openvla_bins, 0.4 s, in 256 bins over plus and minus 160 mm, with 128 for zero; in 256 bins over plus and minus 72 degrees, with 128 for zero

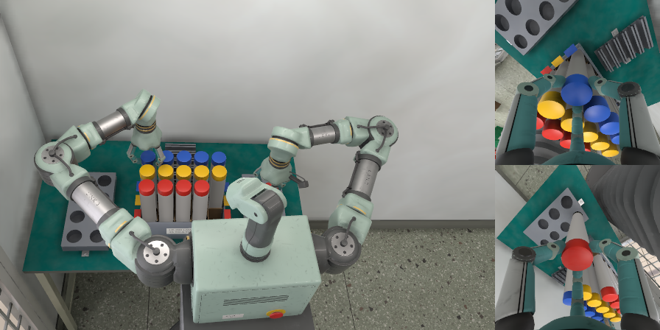R 69 77 1437, -12 58 80, -89 29 -35, 41, tips 0 -29 146, 24 14 146, -25 15 146. L -315 -25 1502, -12 59 80, 6 -80 60, 41, tips 0 27 146, 25 -15 146, -26 -15 146. Base. Camera 2264, 12 -59 -80

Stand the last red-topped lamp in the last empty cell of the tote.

117 85 83 128 128 128 48 128 128 128 128 128 128 128 128 128 129 128 128 128 128 128 65 128 143 134 150 117 140 105 117 139 128 128 128
